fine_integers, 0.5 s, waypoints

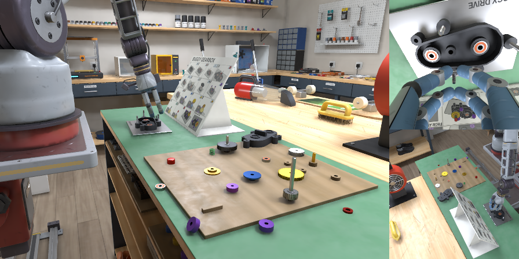R 582 452 65, 27 -7 -96, 24 97 -1, 5, tips 18 -9 148, 18 12 148, -18 7 146, -18 -6 146. Base. Camera 288 -566 289, 39 88 -27, 91 -41 0
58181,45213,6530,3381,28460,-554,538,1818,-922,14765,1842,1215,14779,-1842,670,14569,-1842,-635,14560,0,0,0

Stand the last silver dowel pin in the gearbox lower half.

58236,45104,7918,3376,28462,-560,0,1817,-278,14516,1842,360,14486,-1842,391,14480,-1842,-372,14484,-1,-3,0
